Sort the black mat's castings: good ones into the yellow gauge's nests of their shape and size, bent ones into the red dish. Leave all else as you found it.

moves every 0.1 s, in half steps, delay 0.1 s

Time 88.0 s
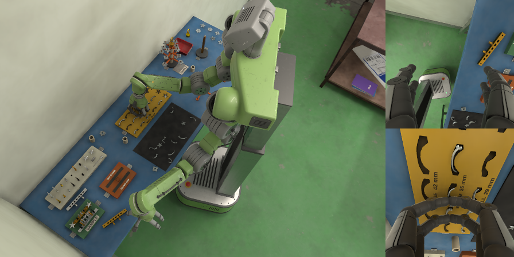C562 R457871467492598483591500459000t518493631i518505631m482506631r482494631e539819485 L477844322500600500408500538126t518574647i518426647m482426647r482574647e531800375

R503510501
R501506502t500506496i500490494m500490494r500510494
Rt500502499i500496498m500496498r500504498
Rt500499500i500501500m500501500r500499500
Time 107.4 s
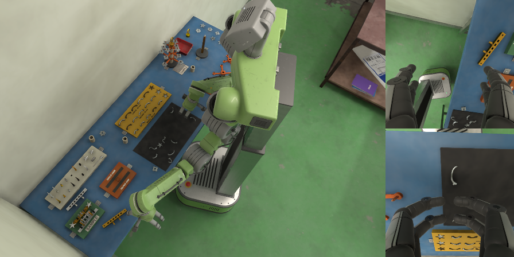C562 R525868473484598510452501412014t519485630i518515630m482514631r482485630e600820507 L478844322500600500408500538126t518574647i518426647m482426647r482574647e531800374

R521506483500494500500
R510502493
hold
hold
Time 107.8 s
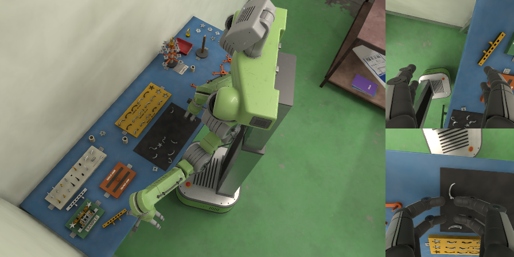C562 R530869469483598509456500410014t519485630i518515630m482514631r482485630e598819513 L478844322500600500408500538126t518574647i518426647m482426647r482574647e531800374

hold
hold
R500500500
hold
R500500500
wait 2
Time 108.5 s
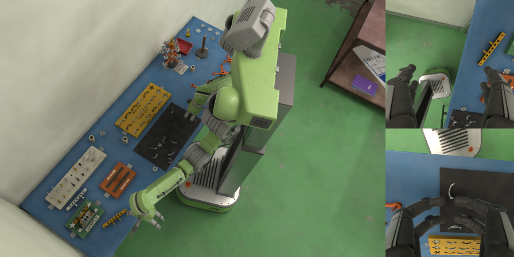C562 R530869469483598509456500410014t519485630i518515630m482514631r482485630e598819513 L478844322500600500408500538126t518574647i518426647m482426647r482574647e531800374

R500508500
R500518500
R500524500
R500524500
R500518500
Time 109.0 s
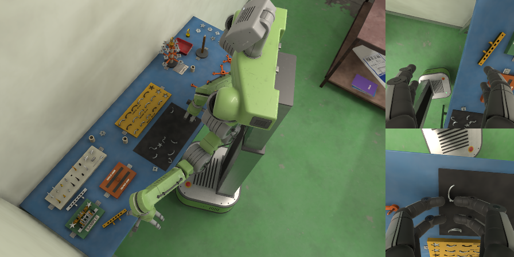C562 R529873468483598509456501410014t519485630i518515630m482514631r482485630e598819513 L478844322500600500408500538126t518574647i518426647m482426647r482574647e531800374

R500512500t500503500i500498500m500497500r500503500
Rt500505500i500496500m500495500r500505500
Rt500505500i500495500m500495500r500505500
Rt500504500i500495500m500495500r500505500
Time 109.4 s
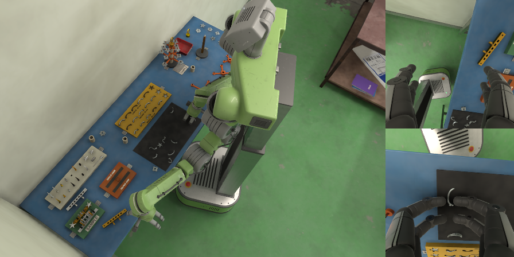C562 R529875468483598509456500410008t519488630i518513630m482511631r482488631e598819513 L478844322500600500408500538126t518574647i518426647m482426647r482574647e531800374

R503500501t500503500i500495500m500495500r500505500
Rt500503500i500495500m500495500r500505500
Rt500504500i500495500r500504500
Rt500504500
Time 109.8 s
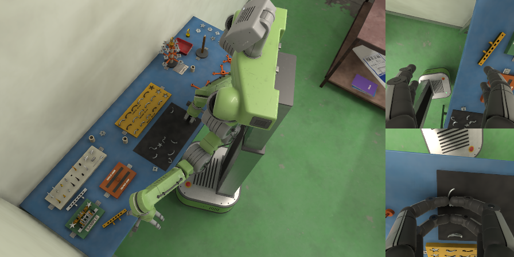C562 R529875468483598509456500410000t519492630i518508630m482507631r482493631e598819513 L478844322500600500408500538126t518574647i518426647m482426647r482574647e531800374

R501498502t500500499i500498499m500496498r500503498
R501494502t500502497i500495495m500493495r500506495
R498486501i500494495r500507495
R488476497498494501500t500505498i500492496m500491495r500509496
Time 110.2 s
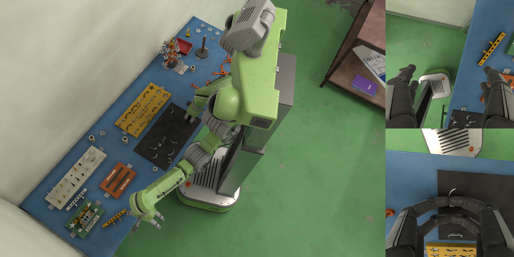C562 R529874468483598509456500410000t519493630i518506630m482506631r482494630e598819513 L478844322500600500408500538126t518574647i518426647m482426647r482574647e531800374

R474468492500486500500i500493497r500508496
R448466485500474500500t500504499i500494497m500493497r500507497
R423470479500462500500
R400480473500450500500
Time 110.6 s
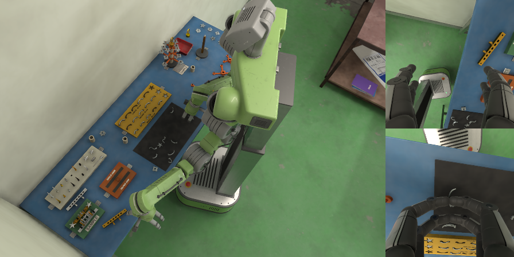C562 R522868466482598506468500405000t519493631i518506631m482506631r482494631e593822504 L478844322500600500408500538126t518574647i518426647m482426647r482574647e531800374

R390490469500444500500t500504497i500492495m500492495r500508495
R384496467501440502500i500491494m500490494r500509494
R385498469501438502500t500506496i500490493m500489493r500510494
R385498469501438502500i500489493m500488493r500511493
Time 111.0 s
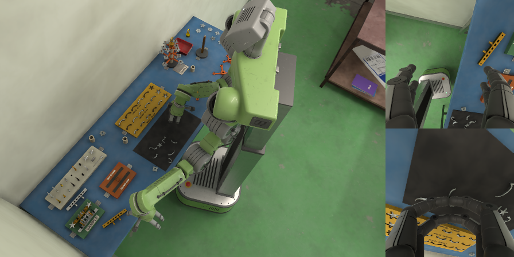C562 R502866460481598500501500400000t519493631i518506631m482505631r482494631e580825493 L478844322500600500408500538126t518574647i518426647m482426647r482574647e531800374

R387498468498440501500t500507495i500488492m500487492r500513492
R390498469499440503500i500487491
R390498469499438503500
R392500470501438502500
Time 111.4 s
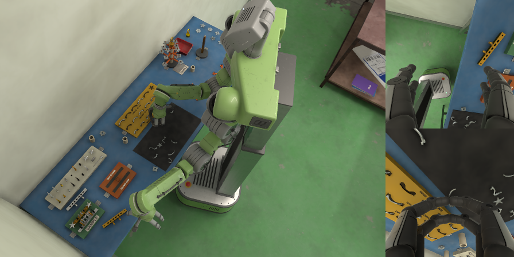C562 R478866453483598492543500410000t519493630i518506631m482505631r482495630e559825484 L477844322500600500408500538126t518574647i518426647m482426647r482574647e531800375

R394502469499440503500
R399508471499444503500
R410510475498448501500
R425510478499456503500
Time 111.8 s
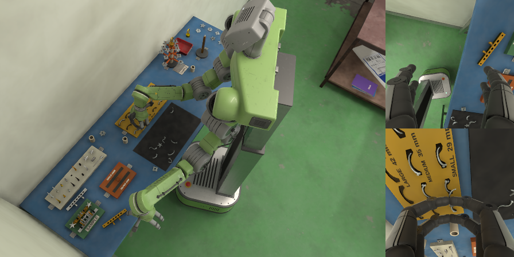C562 R454868446489598485579500439000t519493630i518506631m482505631r482495630e531816477 L477844322500600500408500538126t518574647i518426647m482426647r482574647e531800375

R443512483499466503500
R466510490501478502500
R481506493501486502500
Rt499506496i500489492m500489493r500511493
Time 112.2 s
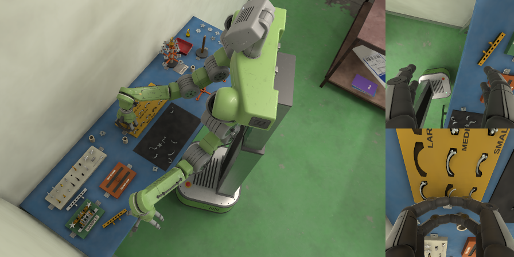C562 R442870443492598483591500458000t519494630i518506631m482505631r482495630e521811475 L477844322500600500408500538126t518574647i518426647m482426647r482574647e531800375

R500502500t499504498i500492495m500492496r500507496
Rt500503498i500494496m500493496r500506497
hold
R503498501
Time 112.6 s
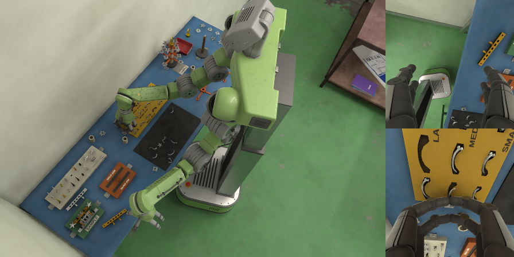C562 R442870443492598483591500459000t518493631i518506631m482505631r482494631e521811475 L478844322500600500408500538126t518574647i518426647m482426647r482574647e531800375

hold
R504500503
R504506505500496500500
R505512506
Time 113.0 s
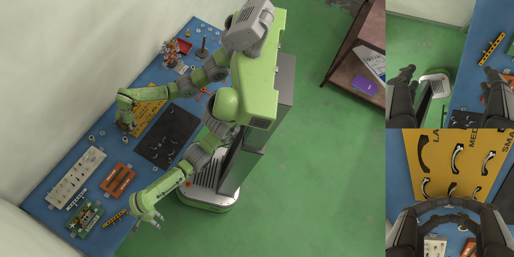C562 R442870443492598483591500459000t519493631i518506631m482505631r482494631e521811475 L477844322500600500408500538126t518574647i518426647m482426647r482574647e531800375

R504512505
R504510503
R503506501
R503504501t500502499i500497498m500496498r500503498
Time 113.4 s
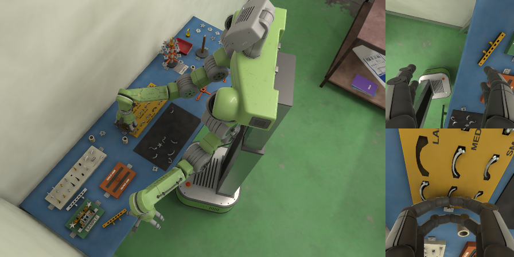C562 R442873444492598483592500461000t519493631i518506631m482505631r482494631e522811475 L477844322500600500408500538126t518574647i518426647m482426647r482574647e531800375

Rt499500500i500499500m500499500r500501500
Rt500499500i500501500m500501500r500499500
Rt500498500i500502500m500502500r500499500
Rt500497500i500503500m500502499r500498499
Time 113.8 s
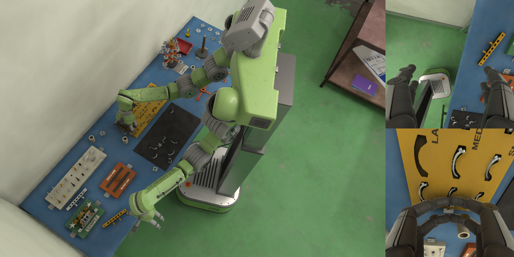C562 R442873444492598483592500461000t518493631i518506631m482507632r482493631e522811475 L477844322500600500408500538126t518574647i518426647m482426647r482574647e531800375

Rt500493500i500508500m500508499r500493499
hold
hold
hold
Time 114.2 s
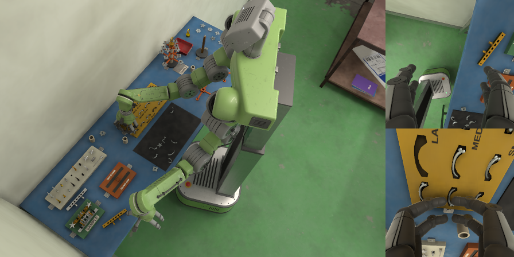C562 R442873444492598483592500461011t518486631i518513631m482513631r482487630e522811475 L477844322500600500408500538126t518574647i518426647m482426647r482574647e531800375

hold
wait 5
R504496503
hold
hold
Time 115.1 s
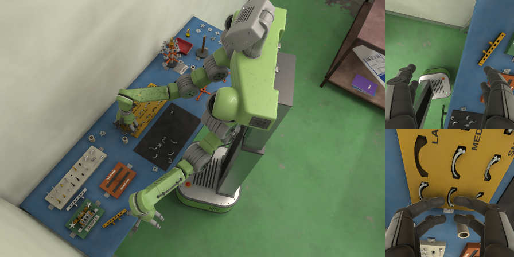C562 R442873444492598483592500461013t518485631i518515631m482515631r482485630e522811475 L477844322500600500408500538126t518574647i518426647m482426647r482574647e531800375

R503500501
hold
R503494501
R504486500498498501500
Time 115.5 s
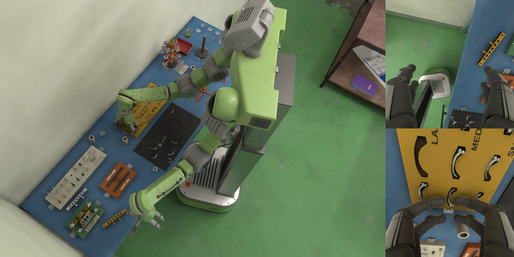C562 R443873444492598483592500461013t518485631i518515631m482515631r482485630e522811475 L477844322500600500408500538126t518574647i518426647m482426647r482574647e531800375

R514480498498492501500
R530476492500482500500
R557474484500466500500
R582476476500450500500
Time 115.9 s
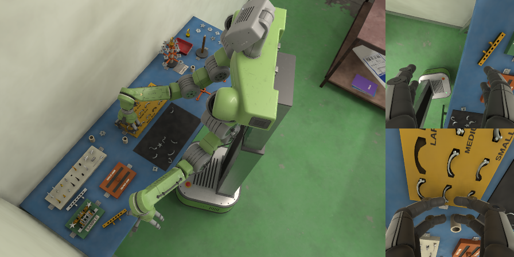C562 R448868442494598481596501473013t518485631i518515631m482515631r482485630e526813475 L477844322500600500408500538126t518574647i518426647m482426647r482574647e531800375

R607486468500434500500
R619494467502426499500
R626498466501422497500
R626500466501420497500
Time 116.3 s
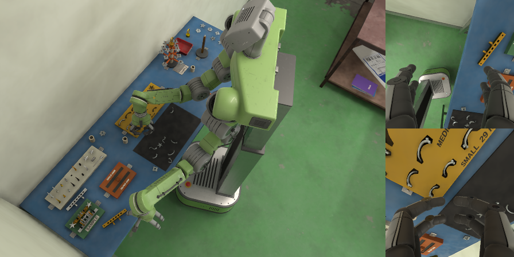C562 R468867436502598482599501515013t518485631i518515631m482515631r482485630e536817476 L478844322500600500408500538126t518574647i518426647m482426647r482574647e531800375

R627502468499420498500
R626504471499422498500
R618506474499426498500
R606508476501430497500
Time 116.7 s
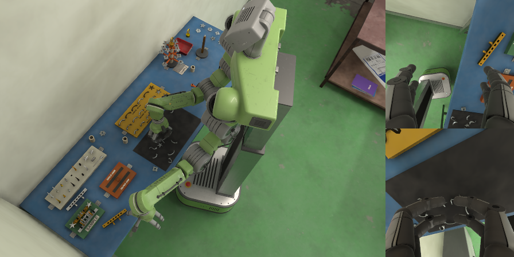C562 R496867429512598486572501569013t518485631i518515631m482515631r482485630e553820478 L478844322500600500408500538126t518574647i518426647m482426647r482574647e531800375

R589508482501442497500
R568506485499456498500
R547506491499472498500
R529504495500482500500
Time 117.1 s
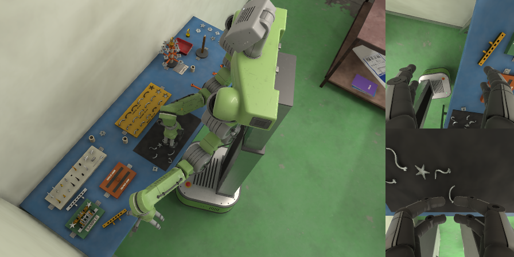C562 R511869426517598491546500589013t518485631i518515631m482515631r482485630e559820480 L478844322500600500408500538126t518574647i518426647m482426647r482574647e531800374

hold
R504500500
R503500501499500498500
hold
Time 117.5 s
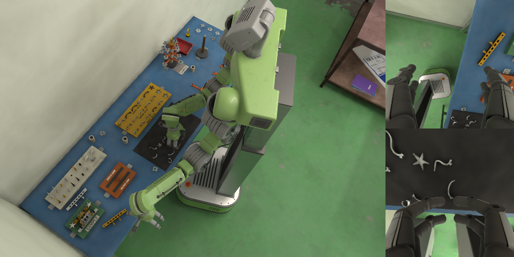C562 R512869425517598492543500590013t518485631i518515631m482515631r482485630e560820480 L477844322500600500408500538126t518574647i518426647m482426647r482574647e531800375

hold
R499508503
R498518501
R500524500
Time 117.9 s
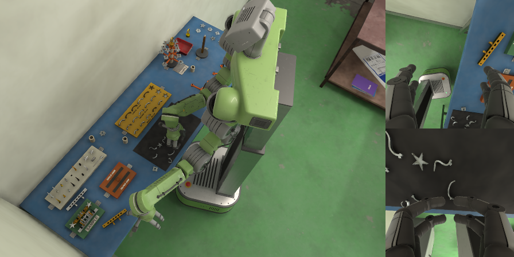C562 R512871426518598492543500590013t518485631i518515631m482515631r482485630e560820480 L478844322500600500408500538126t518574647i518426647m482426647r482574647e531800375

R500522500
R501518502
R501512502t500504500i500497500m500497500r500503500
Rt500506500i500494500m500495500r500505500
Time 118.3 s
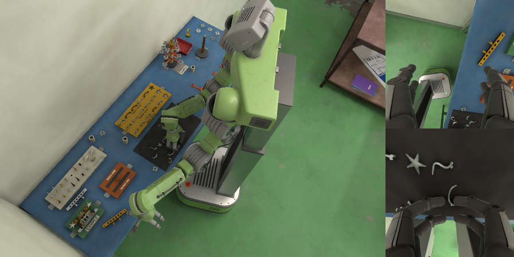C562 R512875425518598492543500590012t518486631i518514631m482514631r482486630e560821480 L477844322500600500408500538126t518574647i518426647m482426647r482574647e531800375

Rm500495500
Rt500504500i500494500m500495500r500505500
Rt500503500i500494499m500495500r500505500
Rt500503500m500495500r500505500
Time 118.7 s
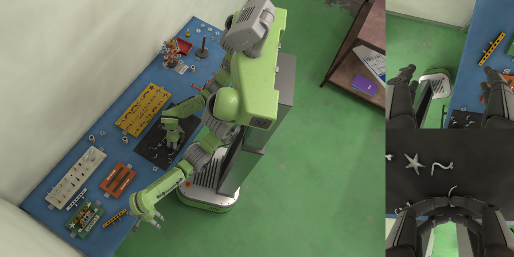C562 R512875425518598492543500590000t518492631i518507631m482508631r482492631e560821480 L478844322500600500408500538126t518574647i518426647m482426647r482574647e531800375

Ri500499500m500498500r500502500
Rt500502498i500496498m500496498r500503498
Rt500503497i500493496m500494496r500506496
R503492501t500504497i500492495m500493495r500507496
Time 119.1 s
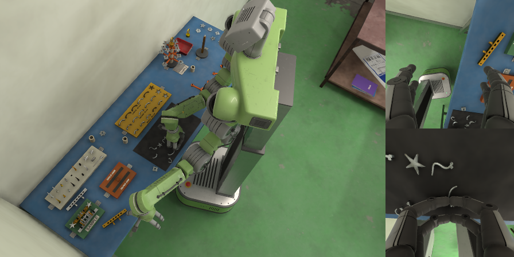C562 R512875425517598492543500590000t518493631i518506631m482506631r482494630e560821480 L478844322500600500408500538126t518574647i518426647m482426647r482574647e531800375

R502484504t500505497i500492495m500492495r500507496
R493474508500506500500t500506497i500491495r500508496
R482468518500516500500t500506496i500490494m500491495r500508495
R459466531500530500500
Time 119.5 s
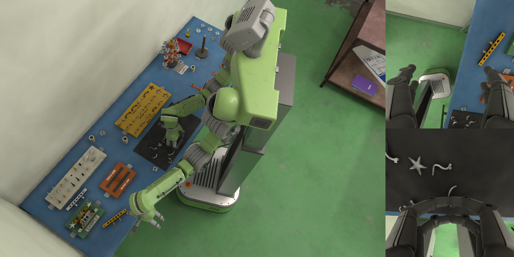C562 R510870427517598491547500588000t518493631i518506631m482506630r482494630e559820480 L478844322500600500408500538126t518574647i518426647m482426647r482574647e531800375

R440472547500544500500r500509495
R421480558500556500500t500506496
R412492567501562502500t500507496i500488493m500490494r500510494
R407496569501566502500t500508495i500487492m500488493r500511493
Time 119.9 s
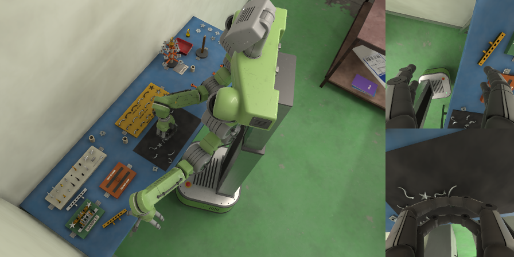C562 R495866437513598485576500565000t518493631i518506631m482506630r482494630e554819481 L478844322500600500408500538126t518574647i518426647m482426647r482574647e531800375

R406498572501568502500i500487491r500512493
R404498573500568500500
R404500573503566501500
R405500575503566501500
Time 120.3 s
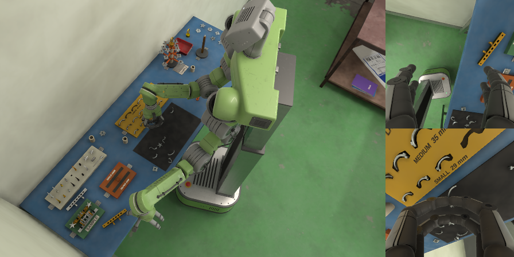C562 R474866452505598481597499523000t518493631i518505631m482506630r482494630e545819482 L478844322500600500408500538126t518574647i518426647m482426647r482574647e531800375

R405504575501566502500
R409508573501562502500
R417510567501558502500
R431510555501548502500
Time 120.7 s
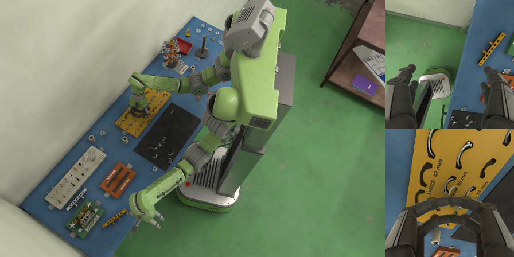C562 R455868467497598481598499479000t518493631i518505631m482506630r482494630e533817485 L477844322500600500408500538126t518574647i518426647m482426647r482574647e531800375

R447510543501538502500
R467508529501524502500
R482504518501514502500
R493502508
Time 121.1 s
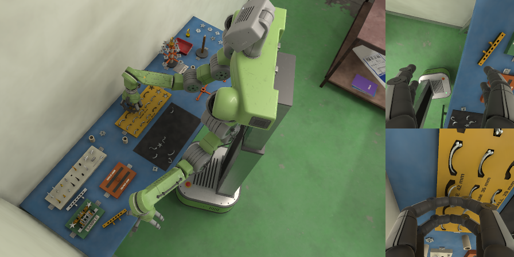C562 R447870474493598482592499460000t518493631i518505631m482506630r482494630e528815487 L477844322500600500408500538126t518574647i518426647m482426647r482574647e531800375

R499500503501502502500
hold
hold
R504504500
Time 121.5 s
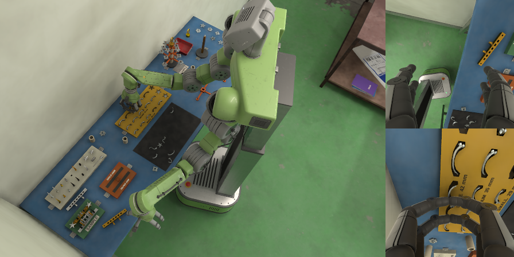C562 R446870474492598483591500459000t518493631i518505631m482506630r482494630e528815487 L478844322500600500408500538126t518574647i518426647m482426647r482574647e531800375

R504510500
R503512501
R501512502
R503510501
